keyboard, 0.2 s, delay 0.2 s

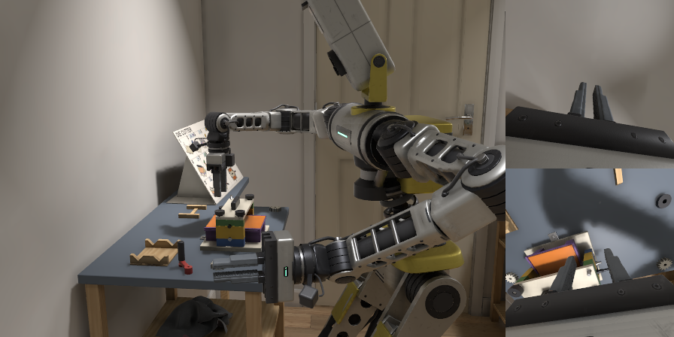R -108 389 1490, 0 100 0, 21 0 98, 50. L -62 342 784, -99 0 -12, 0 -100 0, 13. Base. Camera 511, -1 21 98, 100 2 0

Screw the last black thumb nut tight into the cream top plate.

R> a2 f11 w43 q17
